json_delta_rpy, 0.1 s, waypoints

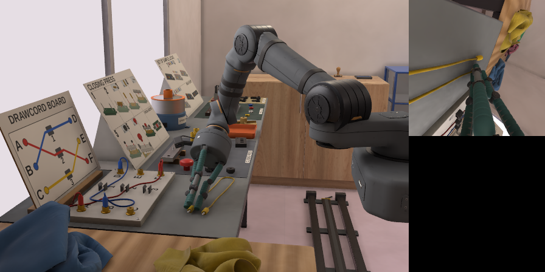R 526 -1 20, 13 79 -59, -81 43 40, 15. Base. Camera 297 1024 457, 18 -95 -25, -98 -19 0

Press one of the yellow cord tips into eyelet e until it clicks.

{"arm": {"position": {"x": 0.0, "y": 0.0, "z": 30.0}, "rotation": {"roll": -5.8, "pitch": -2.5, "yaw": 2.8}, "grip": 0.00}, "base": {"forward": 0.1, "left": -0.1, "turn_left": 0.0}}
